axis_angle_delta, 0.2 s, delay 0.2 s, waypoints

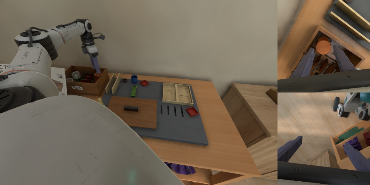R 250 -351 302, 0 0 -100, 0 100 0, 128. L 338 746 123, 0 0 -100, -12 -99 0, 58. Base. Head 49 44. Camera 124 62 534, 47 54 -69, 75 -66 0

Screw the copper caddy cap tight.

right position: -0.1 -0.1 0.0
left position: 0.0 0.0 -2.0; rotation: 0.12 -0.02 -0.99 0.2
base: 0.0 0.0 0.0
